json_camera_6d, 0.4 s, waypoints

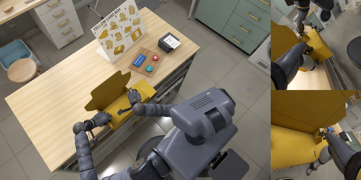R -22 81 1189, 0 35 94, -26 -91 33, 96, tips 14 -27 114, 21 120 114, 4 126 111, -12 119 114, -29 116 94. L -176 205 1161, 17 30 94, -73 68 -9, 10, tips 15 -37 122, 19 -62 125, 4 -62 124, -13 -62 122, -29 -62 109. Base. Camera 2025, -1 -44 -90
{"right": {"position": [-0.022, 0.081, 1.189], "rotation": [-0.967, 0.241, -0.087, -0.256, -0.907, 0.335], "gripper": 0.096, "thumb": [0.014, -0.027, 0.114], "index": [0.021, 0.120, 0.114], "middle": [0.004, 0.126, 0.111], "ring": [-0.012, 0.119, 0.114], "little": [-0.029, 0.116, 0.094]}, "left": {"position": [-0.176, 0.205, 1.161], "rotation": [0.662, 0.669, -0.338, -0.730, 0.679, -0.085], "gripper": 0.010, "thumb": [0.015, -0.037, 0.122], "index": [0.019, -0.062, 0.125], "middle": [0.004, -0.062, 0.124], "ring": [-0.013, -0.062, 0.122], "little": [-0.029, -0.062, 0.109]}, "base": [0.000, 0.000, 0.000]}

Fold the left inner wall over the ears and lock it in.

{"right": {"position": [-0.022, 0.082, 1.191], "rotation": [-0.966, 0.242, -0.087, -0.257, -0.901, 0.349], "gripper": 0.096, "thumb": [0.015, -0.026, 0.114], "index": [0.020, 0.121, 0.114], "middle": [0.004, 0.123, 0.113], "ring": [-0.012, 0.119, 0.114], "little": [-0.029, 0.116, 0.094]}, "left": {"position": [-0.177, 0.205, 1.161], "rotation": [0.669, 0.665, -0.332, -0.716, 0.696, -0.048], "gripper": 0.000, "thumb": [0.017, -0.063, 0.110], "index": [0.020, -0.042, 0.116], "middle": [0.005, -0.052, 0.119], "ring": [-0.012, -0.055, 0.119], "little": [-0.028, -0.061, 0.109]}, "base": [0.000, 0.000, 0.001]}
